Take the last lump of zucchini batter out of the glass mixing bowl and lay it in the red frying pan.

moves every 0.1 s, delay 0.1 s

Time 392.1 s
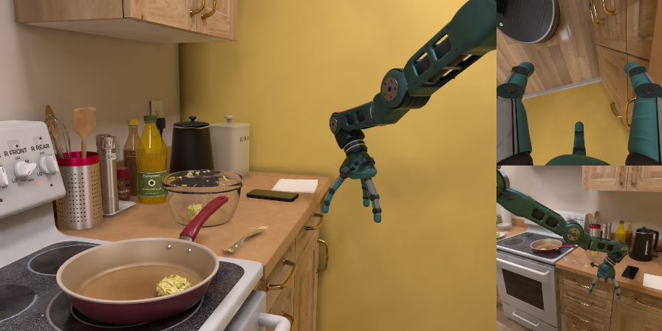C512 R575592551500600500456500590148t500416653i573542653m427542653e590509510

hold
R499497504501503501500t500506500i495497500m505497500
R498491510501508502500t500512500i490494500m510494500
R496485515502514503500t500511500i490494500m510494500
R494481518502517504500t500509500i491495500m509495500
R490478519503518505500t500506500i491495500m509495500
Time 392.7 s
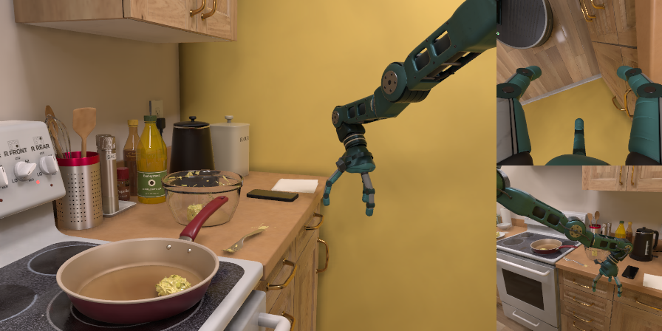C512 R574588556497600502469497595127t500428653i562536653m438536653e590506513

R485473519503519505500t500505500i491495500m509495500
R477471514501519504500t500505500i491495500m509495500
R469468511500519504500t500507500i491495500m509495500
R463467506498519504500t500508500i490494500m510494500
R460466501497518504500t500508500i490494500m510494500
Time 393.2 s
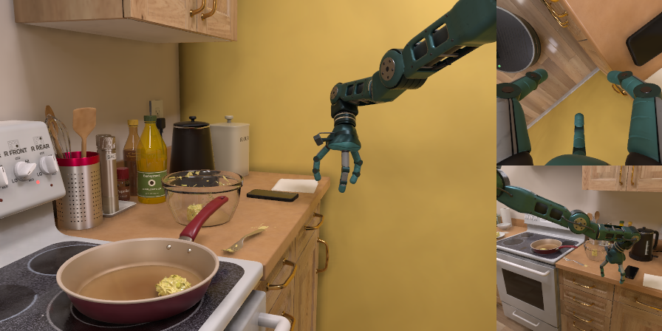C512 R562573564491599507504493600100t500438653i549528653m451528653e590498517

R456467497496518504500t500508500i490494500m510494500
R454470492496519504500t500508500i490494500m510494500
R453472489496519504500t500508500i495497500m505497500
R453476486497519504500t500510500i496498500m504498500
R452477485498519505500
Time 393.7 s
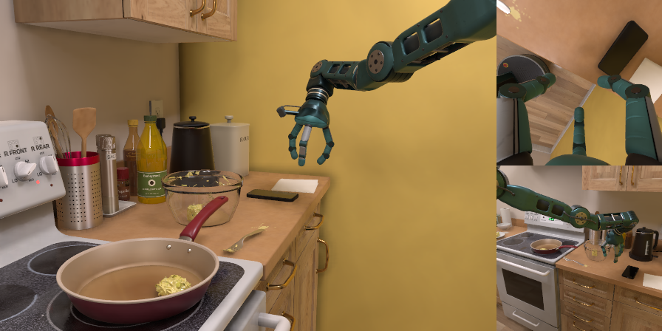C512 R538557561487599504537501593072t500451653i536521653m464521653e582495516

R452478483498519505500t500507499i488493497m512493497
R452478482498519505500t500502500i499499500m501499500
R452478481498519504500t500504499i497498499m503498499
R452478481498519504500t500502500i505503501m495503501
R452478481499519505500t500502500
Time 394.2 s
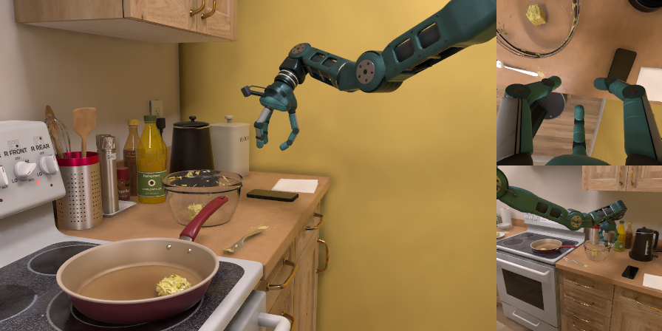C512 R513545552481598506566508574057t500459652i530518652m469518652e573500508

R453479481499518505500
R453479481499517504500
R452477481499517504500
R452478481500516504500
R454478481500515504500
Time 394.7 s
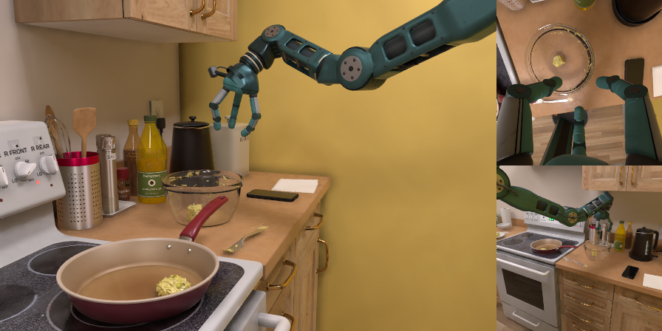C512 R487533542477597511586515549062t500461652i534520653m466520653e562499500

R455479481500513504500
R461482483500511503500
R470485487500509503500
R482490492500506502500
R492496497
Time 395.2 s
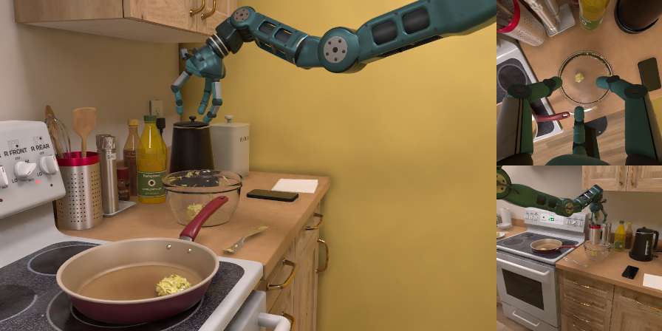C512 R467524533475595516593520530062t500461652i534520653m466520653e550490492

hold
hold
hold
hold
hold
R501503500e500505500
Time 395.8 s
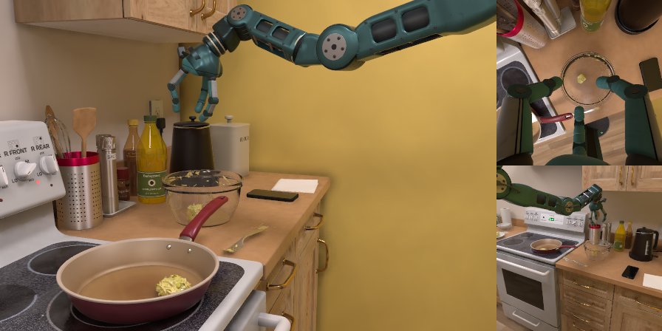C512 R466523533475595516593520529062t500461652i534520653m466520653e549488491

R501508500e500510500
R501514500e500515500
R500519501e500519500
R500524500e500523500
R500528500e501525499
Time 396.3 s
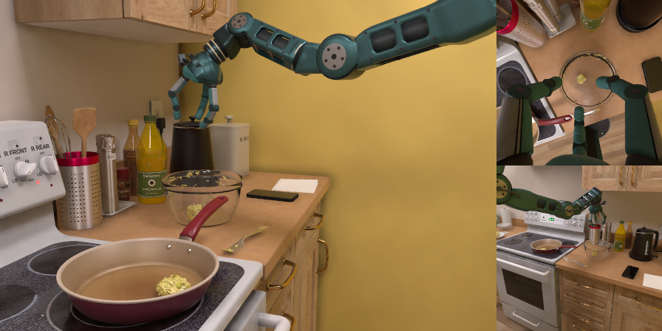C512 R466529533475595516593520530062t500461652i534520653m466520653e549494491

R499526500e501524499
R500523500e500523499
R500523500e500523500
R500523500e500524500
R500524500e500524500
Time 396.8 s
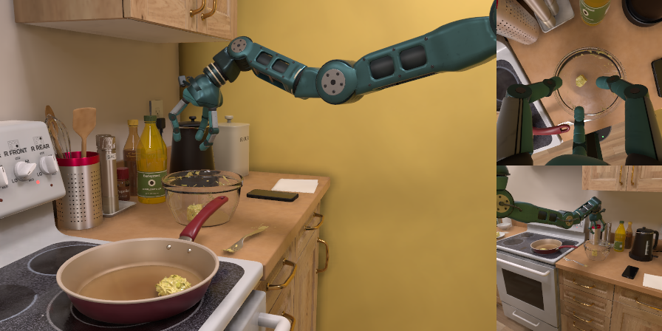C512 R466543533475595516593520529062t500461652i534520653m466520653e549507491

R500523500e500524500
R500523500e500524500
R500523500e500524500
R500523500e500524500
R500523500e500524500
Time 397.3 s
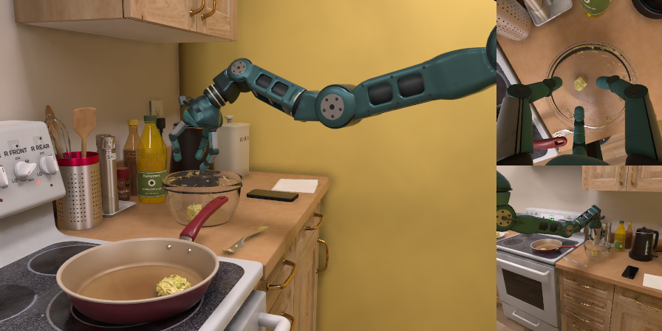C512 R466555533475595516593520529062t500461652i534520653m466520653e549519491

R500523500e500524500
R501523500e500524500
R501523500e500524500
R500521500e500523500
R500518500e499521500
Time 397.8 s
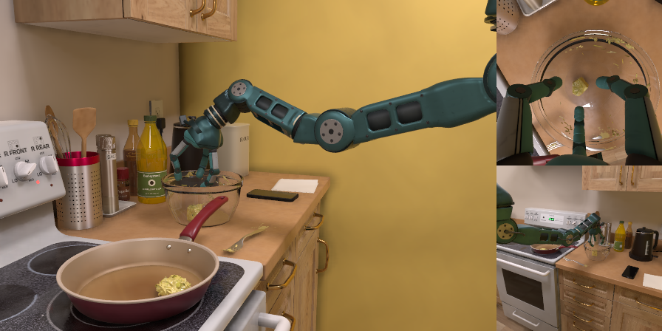C512 R466567533475595516593520530062t500461652i534520653m466520653e549532491

R500513500e499517500
R500507500
hold
hold
R502511498500498499500
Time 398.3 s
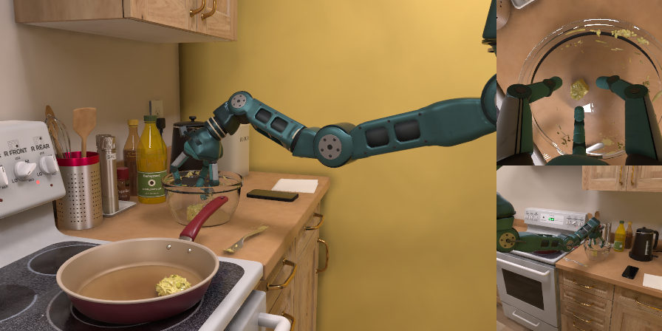C512 R466573533475595516593520529062t500461652i534520653m466520653e549539491

R503521497499496499500
R502526497498495498500
R501525498498494497500
R501518499
R501512500
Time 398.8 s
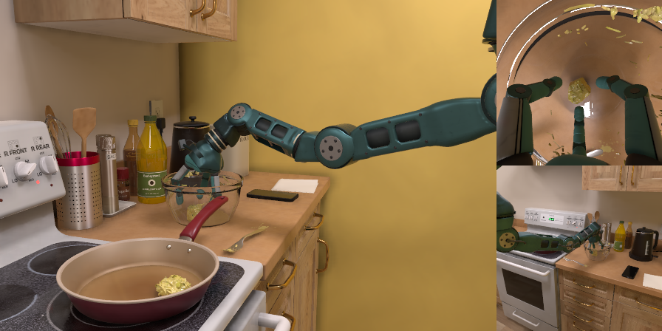C512 R467583532477596513592518536062t500461652i534520653m466520653e550539492

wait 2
R500500500
hold
Rt500503500i497498500m503498500
R500501500t500508500i492496500m507496500
R500502500t500512500i489494500m511494500
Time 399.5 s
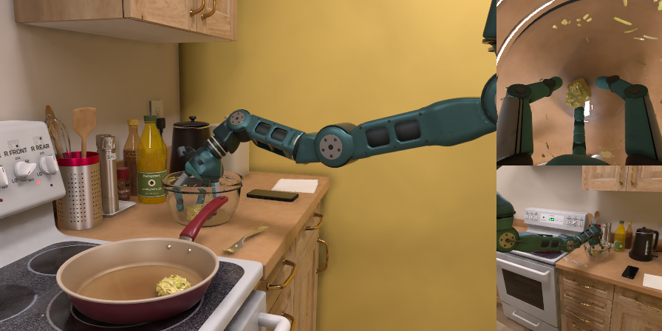C512 R467586532477597512591517537061t500461652i534519653m466519653e550539492

R500502500t500512500i489494500m511494500
R500502500t500503499i496498499m504498499
Rt500504499i495497498m506497498
Rt500504499i495497498m506497498
hold
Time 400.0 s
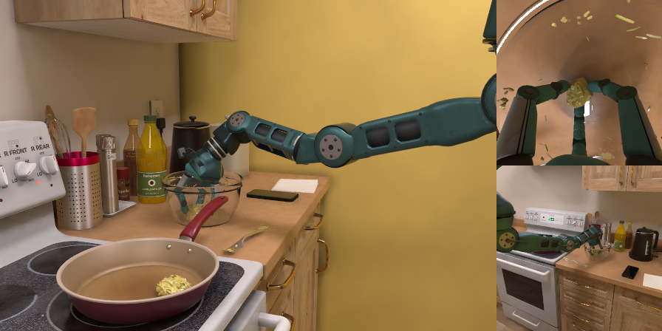C512 R467587532477597512591517537037t500473652i522513652m477514652e550539492

R500499500
R500493500
R500485500
R500474500
R501465500
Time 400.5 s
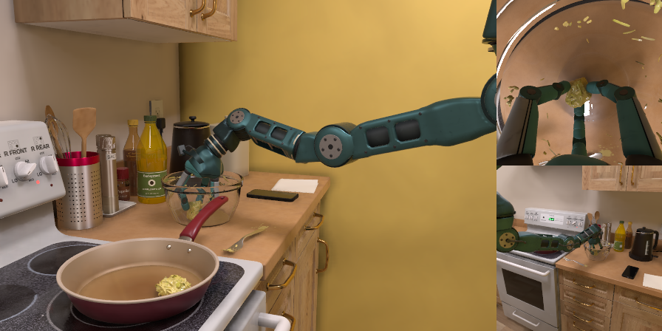C512 R467584532477597512591517537031t500475652i519511651m479512652e550539492

R501457499t500502499
R500454497
R499458491
R498466484
R498478480
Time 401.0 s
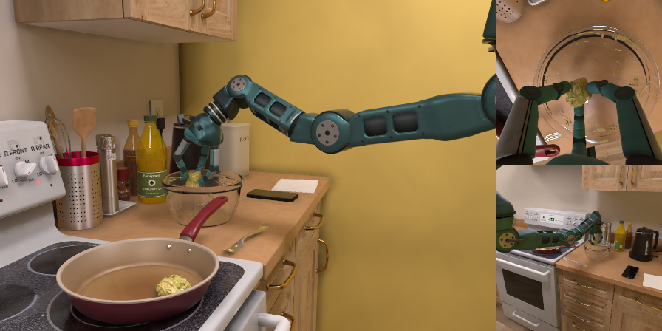C512 R467563530477596512591517537030t500476652i519511651m479512652e548531493

R498486481t500502500
R499494488
hold
Rm503498499
Rt500502499i498499500
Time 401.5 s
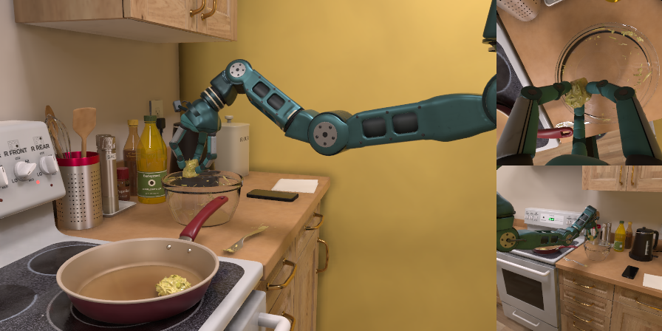C512 R466556523477597512591517537029t500476652i519511651m480512652e546532490

R500500499500499500500
R498500490500497500500
R497500478500494500500
R495500467500492500500
R494499459500490500500i498499499
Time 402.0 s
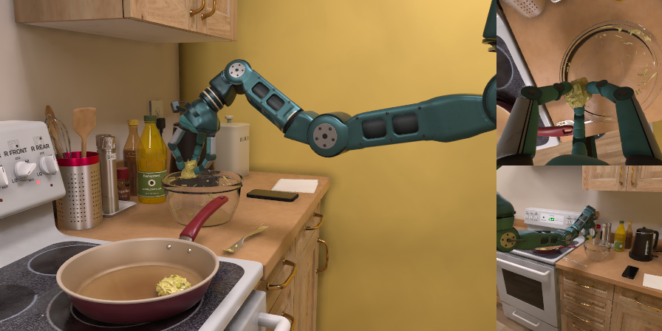C512 R466556519476597511590517541028t500477652i519511652m480511652e545533488

R493499452500489500500
R493500449499489500500
R493500449499489500500
R493500449500489500500
R493499449500489500500
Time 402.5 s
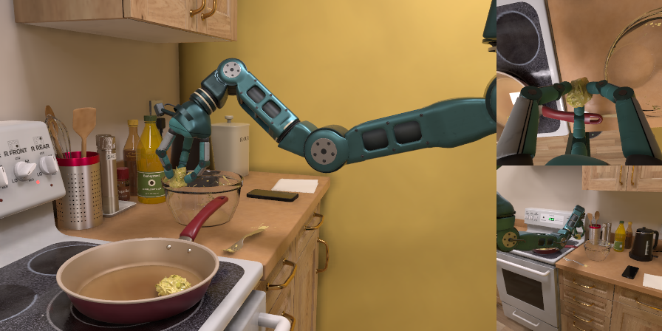C512 R462556494475596506580518557028t500477652i518511651m480511652e541539478

R493499449500489499500
R493500449500489499500
R493501449499488500500
R493504449499488500500
R493507450500489500500
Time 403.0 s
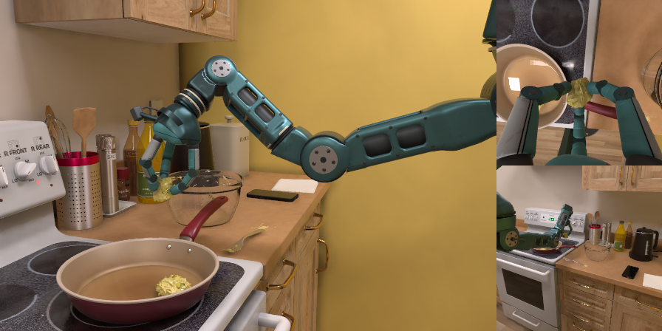C512 R458556467474597501567517572028t500477651i518511651m481511652e537541465

R493512451500489500500
R493518453499489500500
R494528461499489501500
R496537472500490501500
R498540484500494500500
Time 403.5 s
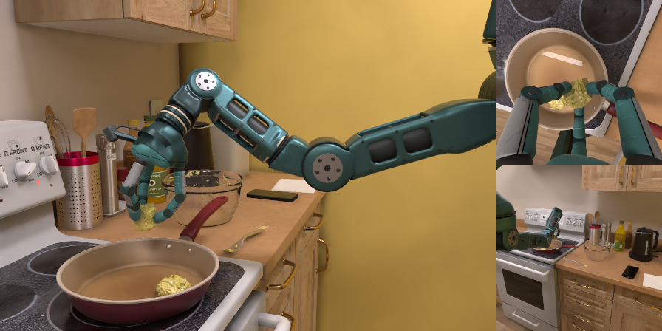C512 R454564442474597496551517584028t500477651i518511651m481511652e536543453

R499536493
R500530497
R500523499
R500515499
R500510500
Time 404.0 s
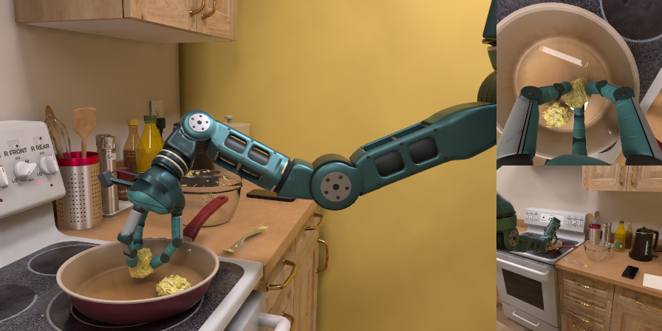C512 R454582437475597494547517587028t500477651i518511651m481511651e539550450

R500504500
hold
hold
hold
hold
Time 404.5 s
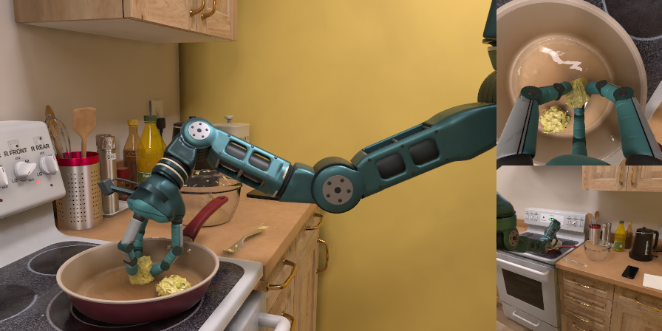C512 R454584437475597494547517587027t500477651i518511651m481511651e539551450

R500499500t500497500i502501500m499501500
R500498500t500486502i513507502m488507502
R500495500t500476501i522513501m479512501
R500490500t500477501i522513501m479512501
R500484500
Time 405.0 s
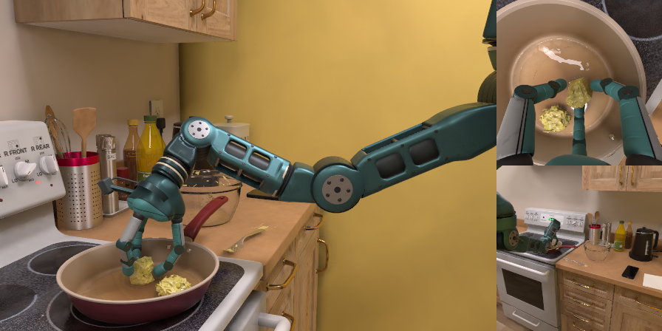C512 R454584437475597494547517587053t500464653i529517653m471517653e539551450

R500475500
R501467500
R504457500
R509453500
R513455501
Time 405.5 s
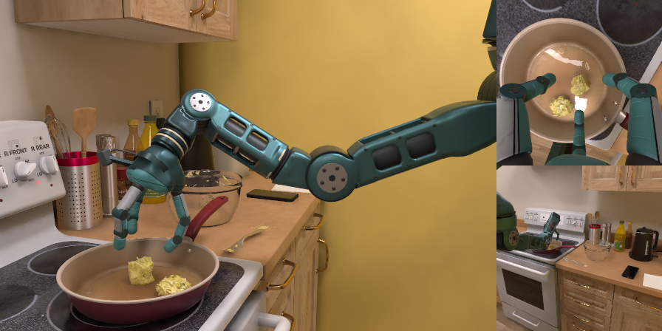C512 R454569437475597494547517587083t500450653i543525653m457525653e537545451

R516463501
R517472501
R514479501
R508488501
R503495500
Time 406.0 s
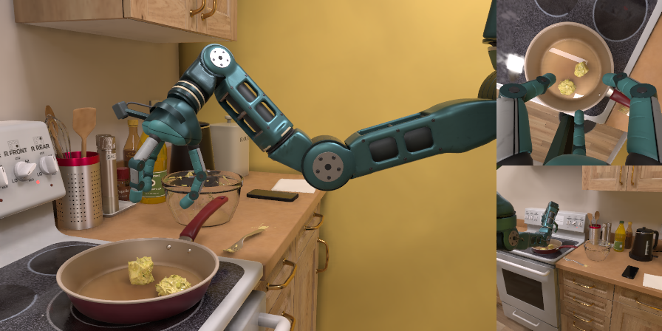C512 R462551438474596494546517587083t500450653i543525653m457525653e535541451

hold
hold
hold
hold
hold
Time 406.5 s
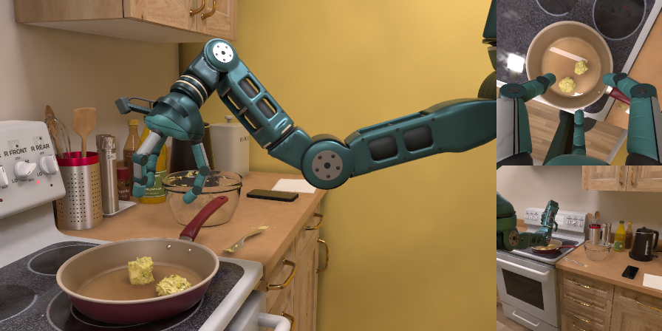C512 R462550437475597494547517587083t500450653i543525653m457525653e535540451

hold
hold
hold
hold
hold
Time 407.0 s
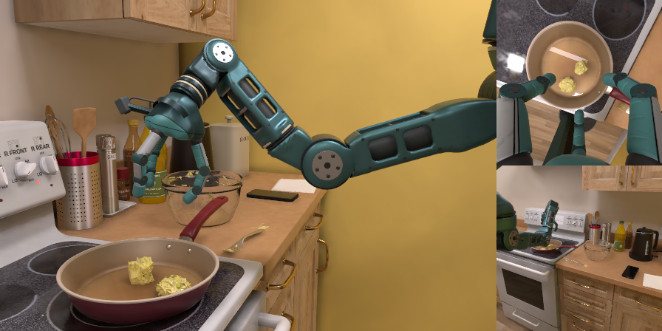C512 R462550437475597494547517587083t500450653i543525653m457525653e535540451

hold
hold
hold
hold
hold
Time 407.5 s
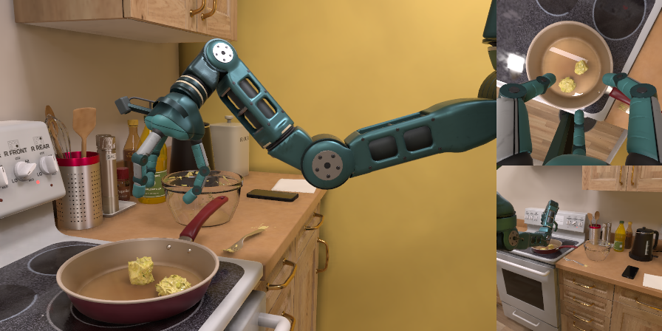C512 R462550437475597494547517587083t500450653i543525653m457525653e535540451

done
